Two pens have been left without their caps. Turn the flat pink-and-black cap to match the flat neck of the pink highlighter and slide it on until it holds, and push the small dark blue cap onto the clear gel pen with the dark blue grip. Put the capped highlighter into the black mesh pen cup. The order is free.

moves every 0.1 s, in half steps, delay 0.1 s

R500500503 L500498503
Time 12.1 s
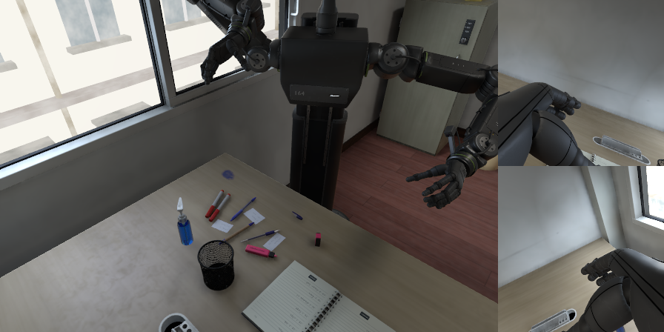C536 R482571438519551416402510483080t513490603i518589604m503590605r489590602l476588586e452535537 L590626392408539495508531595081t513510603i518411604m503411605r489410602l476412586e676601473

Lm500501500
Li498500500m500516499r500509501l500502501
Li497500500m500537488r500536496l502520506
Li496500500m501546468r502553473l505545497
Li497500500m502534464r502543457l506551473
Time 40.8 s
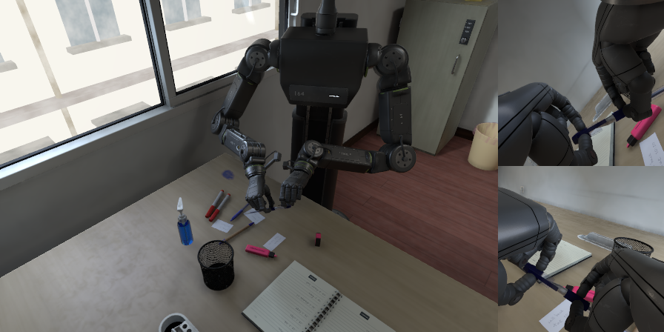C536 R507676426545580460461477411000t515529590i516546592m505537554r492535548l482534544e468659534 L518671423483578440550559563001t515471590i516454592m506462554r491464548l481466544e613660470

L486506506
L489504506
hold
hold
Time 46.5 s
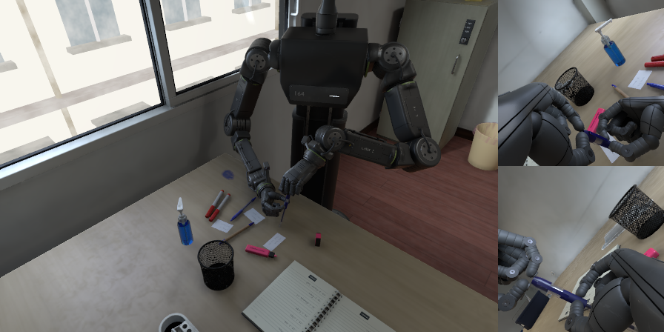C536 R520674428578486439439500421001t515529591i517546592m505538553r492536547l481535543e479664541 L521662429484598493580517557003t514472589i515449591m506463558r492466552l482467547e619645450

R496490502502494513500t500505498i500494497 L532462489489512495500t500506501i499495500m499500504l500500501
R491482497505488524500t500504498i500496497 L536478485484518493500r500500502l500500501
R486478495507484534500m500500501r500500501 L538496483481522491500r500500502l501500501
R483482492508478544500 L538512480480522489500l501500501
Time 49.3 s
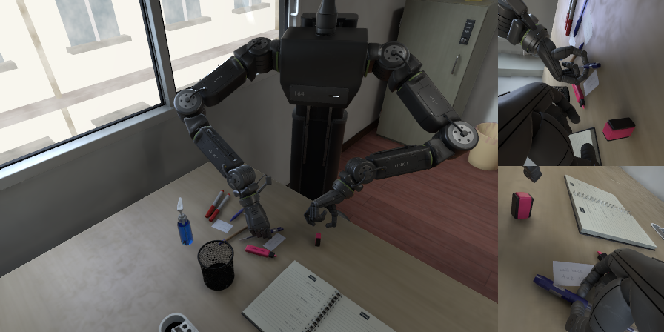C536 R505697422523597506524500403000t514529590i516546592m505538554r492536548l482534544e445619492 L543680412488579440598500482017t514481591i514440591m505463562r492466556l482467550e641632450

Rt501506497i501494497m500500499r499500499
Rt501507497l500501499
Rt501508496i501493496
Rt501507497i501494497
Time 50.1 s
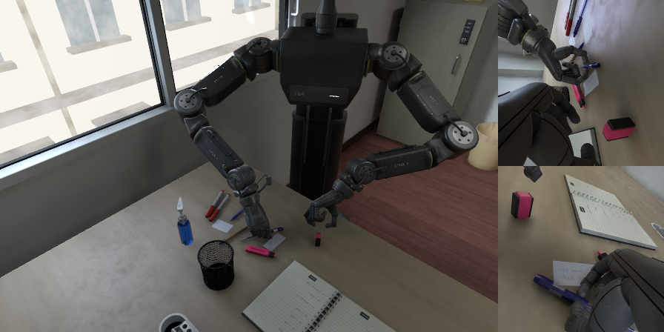C536 R505697422523597506524500403002t515527590i516546591m505538553r491536547l481534543e445619492 L543680412488579440598500482017t514481591i514440591m505463562r492466556l482467550e641632450

R500490503t500497500i500503500
R500480503t500494500i499508500m500500502r500500501l501500501
R499458501t499490500i498513500m500499505r500500503l501499502
R494442497499504499500t499491501i498513500m500500505r500499503l501498503
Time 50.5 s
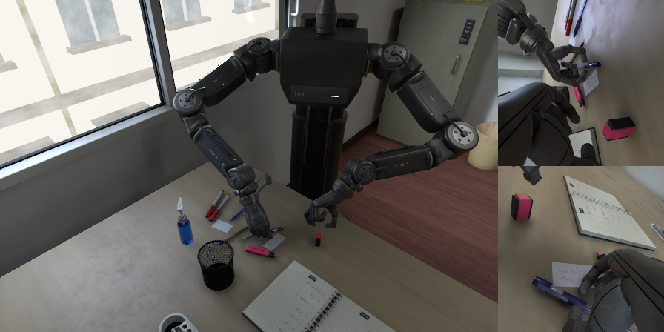C536 R505696422524597506524500403010t515522590i516552591m505538555r491536548l481534544e445619492 L543680412488579440598500482017t514481591i514440591m505463562r492466556l482467550e641632450

R474440487498522493500t499496501m500500505r501497504l501499505
R448452476500542486500m500500504r501498503
R430470467499558480500r500499503e483506533
R418484461499564480500
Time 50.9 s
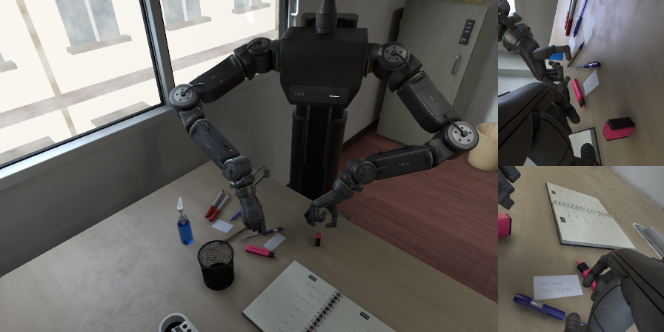C536 R499687419529596501508499400021t514516591i514563591m505537561r492533553l482533549e441616496 L543680412488579440598501481017t514481591i514440591m505463562r492466556l482467550e641632450

R422492463499562480500m500500501r500500502l500500501
R431496468498556482500
R446498476498546484500
R457498481498534490500r500501501
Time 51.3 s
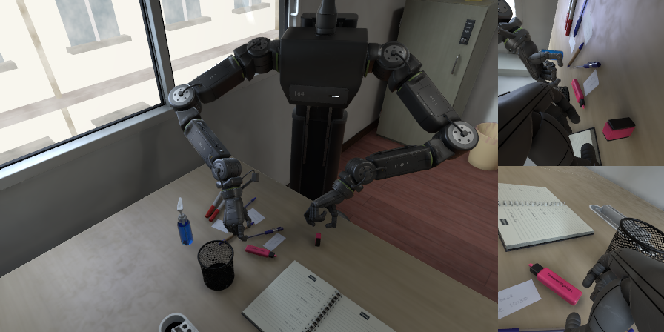C536 R489686413537592491479499402021t513516591i514563591m505537562r492533555l482533550e440618500 L542680412488579440598500482017t514481591i514440591m505463562r492466556l482467550e641632450

R471498487498524493500
R481498491498516496500
hold
hold
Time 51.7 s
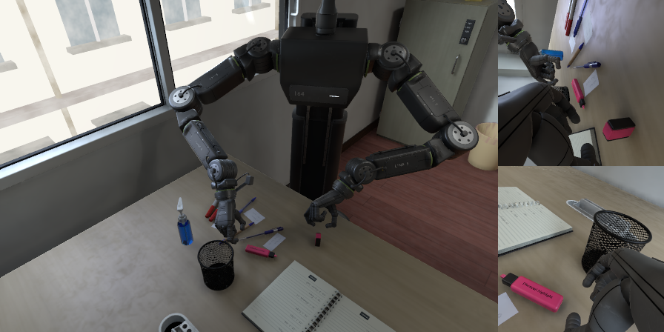C536 R484686411540591486466500406021t513516591i514563591m505537562r492534556l482533550e440620502 L542680412488579440598500482017t514481591i514440591m505463562r492466556l482467550e641632450

hold
hold
R514512494 L497514497
R524526487 L496528493
R533540479 L494544492
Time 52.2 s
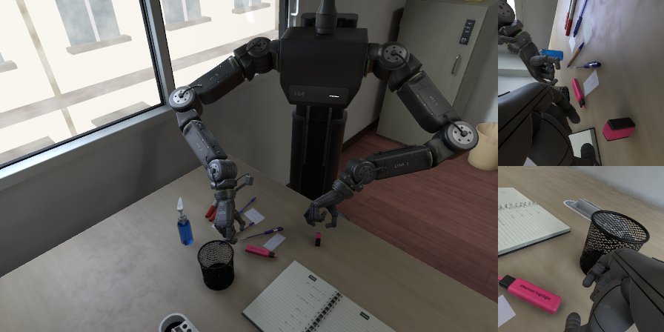C536 R485686410540590485465500406021t513516591i514563591m505537562r492534556l482533550e441622501 L542681412488579440598501481017t514481591i514440591m505463562r492466556l482467550e641633450

R535548478500498500500 L496550493
R526546484 L497548497
R518542492 L500540500
R508530497 L501528501
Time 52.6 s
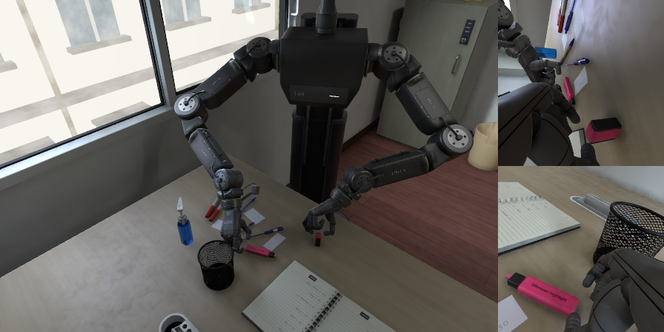C536 R489693407540590486466500406021t513516591i514563591m505537562r492534556l482533550e445626497 L541688410488579440598501482017t514481591i514440591m505463562r492466556l482467550e639635450

R504522501 L500518503
hold
hold
Ri499500500 L501502501
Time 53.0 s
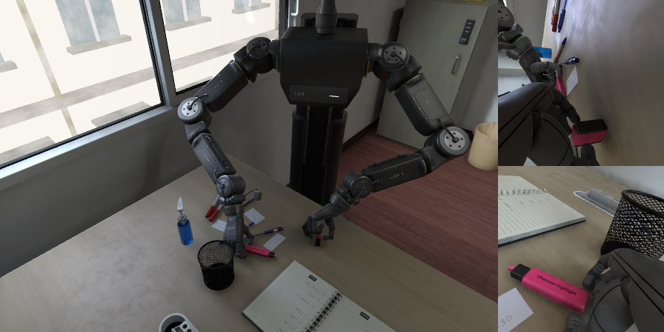C536 R490697407540590485466500406021t514516591i514563591m505537562r492534556l482533550e447629496 L541692410488579440598501481017t514481591i514440591m505463562r492466556l482467550e638637451

R500502500
hold
hold
Rt500503500i500498501 L500498500t500497500i500503500
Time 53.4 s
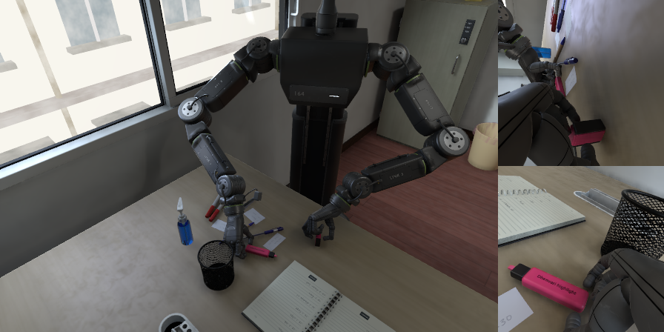C536 R490697406540590485466500406021t514516590i514563591m505537562r492534556l482533550e447629496 L542692410488579440598500482017t514481591i514440591m505463562r492466556l482467550e638637451

R500502500500502500500t500505500i500496501 Lt500495500i500505500
Ri500495500
Ri500495500 Li500505500
R502502504t500502500i500495500 Li500505500
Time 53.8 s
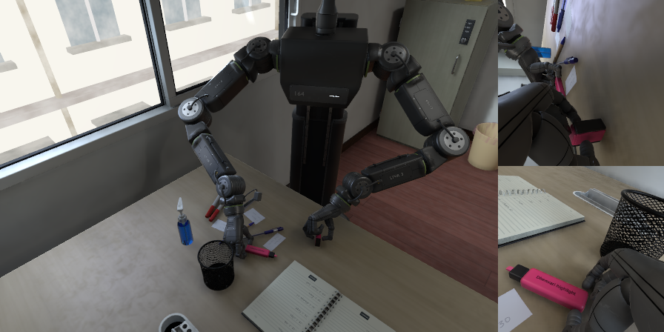C536 R490697406540590485466500406016t514520590i514559591m505537562r492534556l482533550e447629496 L542692410488579440598500482011t514477591i514444592m505463562r492466556l482467550e638637451

Ri500496500 Lt500498500i500505500
Rt500503500i500496500 L500500500t501498500i501505500
Rt500503500i500496500 L500498500t501497500i501505500
R500498500i501497499 L500490500t500499498i500503498
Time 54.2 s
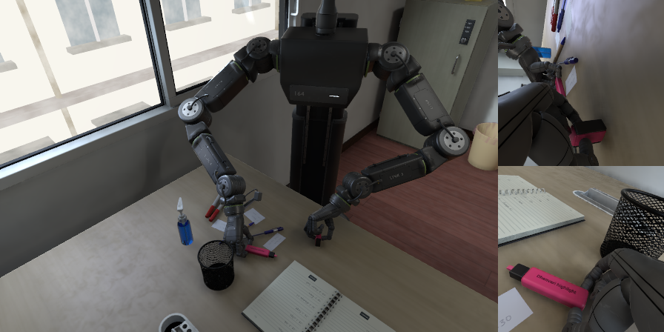C536 R490697406540590485465500406011t514522590i515554591m505537562r492534556l482533550e447629496 L541692410488579440598500482006t515475591i515449592m505463562r492466556l482467550e638637451

R500492500t501510497i502491496m500500498r500500498l500500498 L501480501t501491495i502509494m500500498r500500498l500500498
R501482501t501517493i503485491m500500497e494486495 L501462501t502483490i503515489m500500497
R501472501t501517492i503484491r500500497l501500498 L500444503501502501500t502482490i503516489r500500497l501500498
R500460503t501511495i501489494m500500497l501501498 L496426502506502511500t502481489i503518488m500500497l501499498
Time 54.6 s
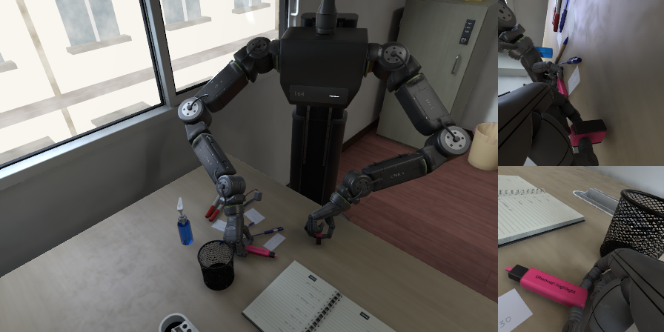C536 R490697406540590485465500406010t515523590i516554591m505537560r492534554l482533549e447628496 L542690410488579440598500482004t515474590i516451591m505463560r492466554l482467549e638636451

R500452506t501507497i500492496r500500498 L492420500513504521500r500500498
R504442507500500494500m500500497r500500498l500500498 L487432499522504535500m501500497r500500498l500500498
R507440513501502490500r500500498l500500498 L483448498530506544500r500500498l500500498
R512452517500502486500m500500498r500500498 L484466496531506546500
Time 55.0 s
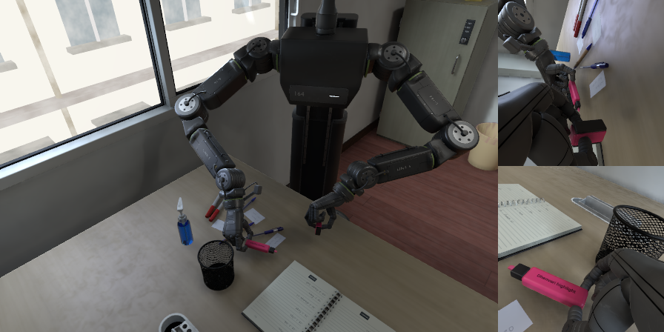C536 R490690407540590485465500406010t515523590i515554591m505537557r492534552l483534547e445625497 L540679410480581445597510480004t515473590i516450592m505463557r492466552l483467546e641631448

R515466519501502484500m500500498r500500498l500500498 L486474498527506542500i504519487m500500498r500500498l500500498e502438466
R513478521499502483500 L483480501525506537500e486410448
R515482522499502480500t500507497m500500498r500501498l500501498 L483482498524504536500e458370425
R518486528501504476500 L487482490527500542500m500499498r500499498l500499499e440366424
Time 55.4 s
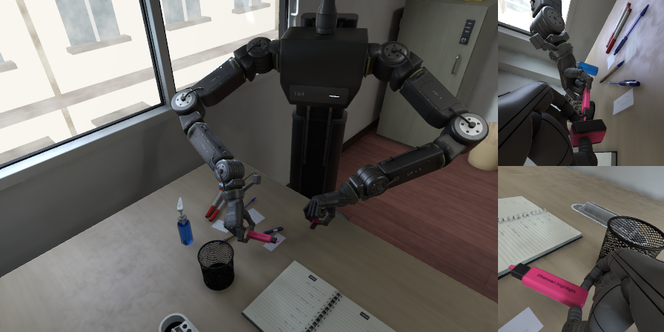C536 R493684409547587485464503407010t515523590i515554591m505537555r492534549l482533544e442622499 L536674411459582459591535479004t515473590i515450592m506463554r492466549l482467544e642622444

R521488533501506470500 L490478488533502547500
R524490536502506469500 L489476495538508553500
R525488537500506467500m500501499r499501499l500501500 L484474499538510555500e454500482
R527488539500506467500 L482476502540510557500r499499499l500499500e460534493
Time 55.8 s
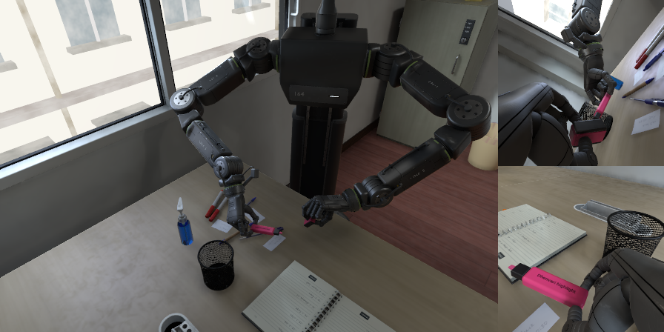C536 R496681413558580483462508408010t515523590i515554591m505537553r492535548l482535543e440623504 L533671409440575472580559487004t515473590i515450592m506462553r492465548l482466543e634606434

R527488539500506467500 L479478502540510557500
R527488539500506467500 L479478499540510557500
R525490537499506469500 L479480499537508557500
R524490533499504472500 L480482501534506551500
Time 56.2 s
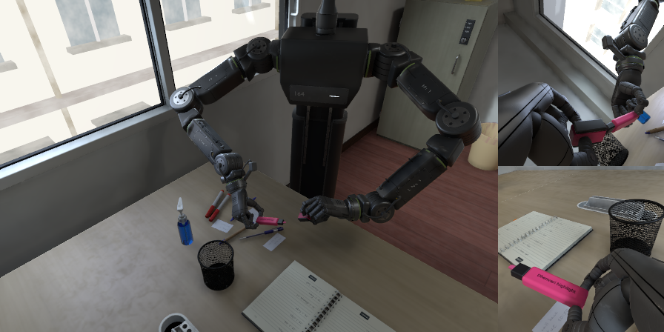C536 R501679420572567481461516409010t515523590i515554591m505538552r491536547l482535543e438625511 L529666409416554492555584500004t515473590i515450592m506462553r491465547l482465543e626613434

R521492528499504475500 L483484501530504544500
R516492524499502480500 L486488500522504535500
R512496517501502484500 L489490500516502526500
R509496511
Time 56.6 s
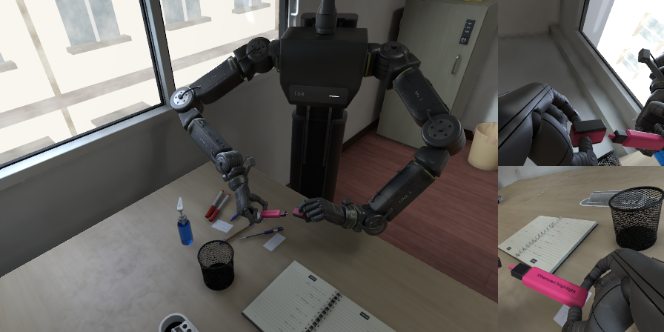C536 R504678424579558480462521410010t515523590i515554591m505538552r491536547l482535543e438626514 L526664409407536501536593512004t515473590i515450592m506462553r491465547l482465543e622619435

hold
hold
hold
hold
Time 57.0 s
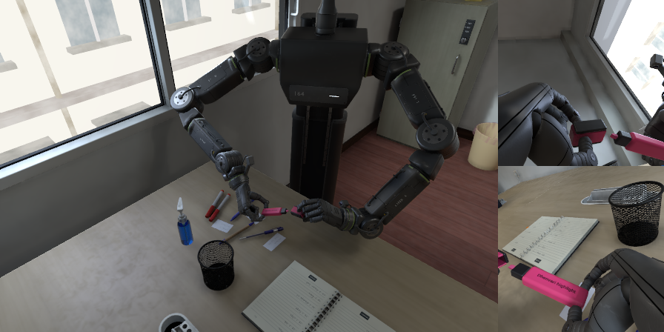C536 R505677425581554479462523410010t515523590i515554591m505538552r491536547l482535543e438627515 L525663409404529503529594516004t515473590i515450592m506462553r491465547l482465543e620622435

L493506502503500506500
L486512503506502511500
L483514506506502511500
L486512506504500507500e481530512
L489508509e493522510
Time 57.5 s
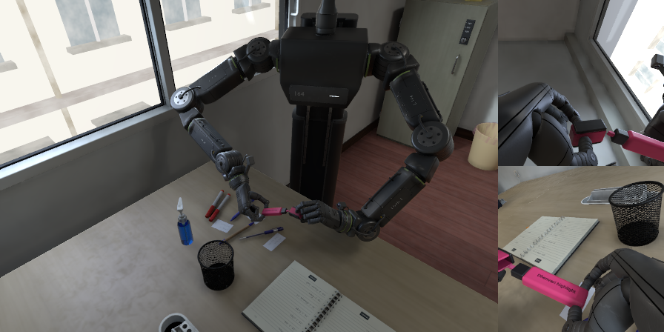C536 R505677425581554479462523410010t515523590i515554591m505538552r491536547l482535543e438627515 L523664410403525505526595518004t515473590i515450592m506462553r491465547l482465543e617625436

L493506507
hold
hold
hold
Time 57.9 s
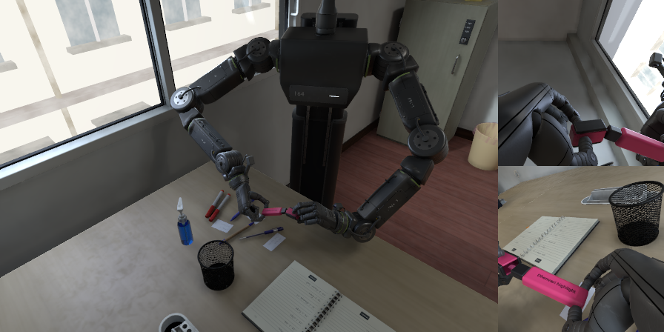C536 R505677425581554479462523410010t515523590i515554591m505538552r491536547l482535543e438627515 L521666411403524504525595519004t515473590i515450592m506462553r491465547l482465543e616628437

hold
L497500503
L494502503
hold
L496496504
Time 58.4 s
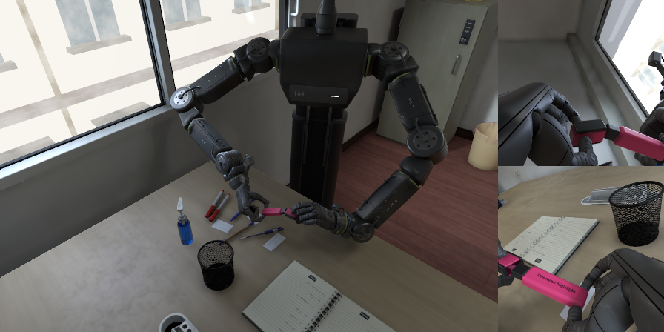C536 R505677425581554479462523410010t515523590i515554591m505538552r491536547l482535543e438627515 L521666411403524504525595519004t515473590i515450592m506462553r491465547l482465543e615628437

L499492507497502494500
L499488510493502487500
L500490511487500479500
L499490513479494475500
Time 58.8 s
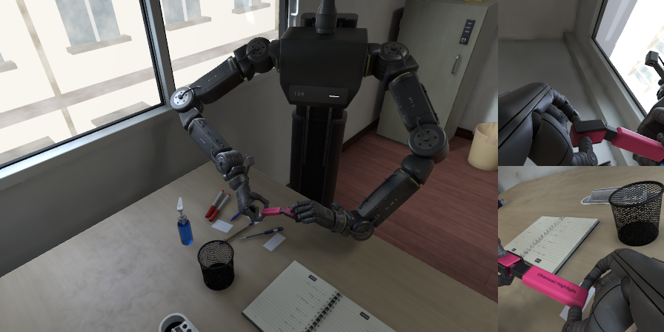C536 R505677425581554479462523410010t515523590i515554591m505538552r491536547l482535543e438627515 L520665412404529504530594516004t515473590i515450592m506462553r491465547l482465543e617626436

L499492513474488472500
L498492514469482471500
L496494513469480471500
L493496510471480473500e531484502
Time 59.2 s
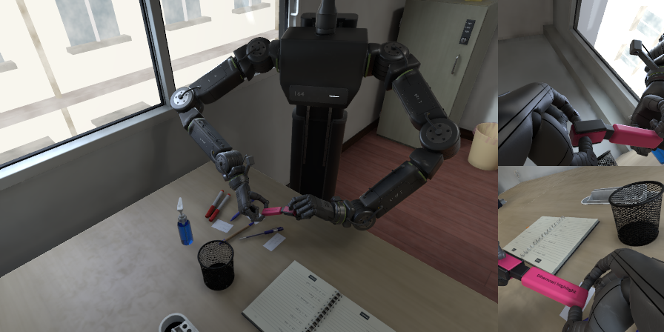C536 R505677425581554480462523410010t515523590i515554591m505538552r491536547l482535543e438627515 L520665413409542493541591507004t515473590i515450592m506462553r491465547l482465543e622622436

L496498507480486478500
hold
hold
hold
